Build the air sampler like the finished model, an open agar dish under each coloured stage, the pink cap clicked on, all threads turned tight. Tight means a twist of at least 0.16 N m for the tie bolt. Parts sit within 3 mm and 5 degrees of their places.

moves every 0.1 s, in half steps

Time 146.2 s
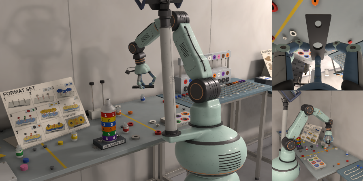C516 R515622720522598500554488583041t500470633i525516633m479513631e553522663

R481438411497488501500
R481438413497490501500
R482440416498490499500
R484444421498488499500
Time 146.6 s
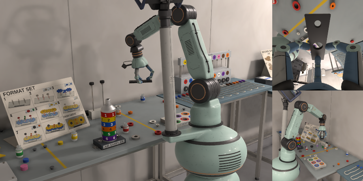C516 R511609701522598502546488588041t500470633i526516633m479513631e559514650

R487456440498488499500
R491470461498490499500
R495486481
hold
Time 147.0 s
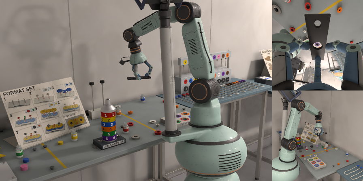C516 R509602692522598503540488591041t500470633i526516633m479513631e563512645

hold
hold
B500501503
B500505514
